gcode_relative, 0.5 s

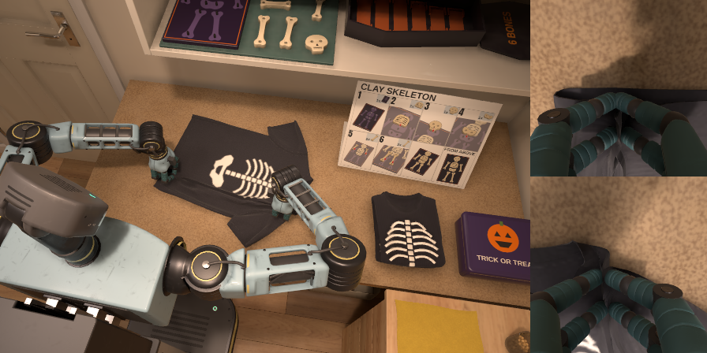R 385 -349 15, 0 0 -100, -99 15 0, 0, tips 18 -21 129, 19 -5 127, -19 -3 128, -19 -18 130. L 448 56 13, -1 0 -100, 99 -15 -1, 0, tips 19 2 128, 19 -7 128, -19 -7 126, -19 9 126. Base. Camera -107 -388 1164, 47 9 -88, 19 -98 0

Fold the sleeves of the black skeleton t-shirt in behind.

T2 G91 G1 X0.1 Y-0.1 Z6.8 A-4.3 B0.5 C0.0 S49.9
T2 M100 (thumb) 0.0 52.8 16.3
T2 M100 (index) 0.0 -56.1 25.0
T2 M100 (middle) 0.0 -48.7 20.1
T2 M100 (ring) 0.0 48.7 20.1
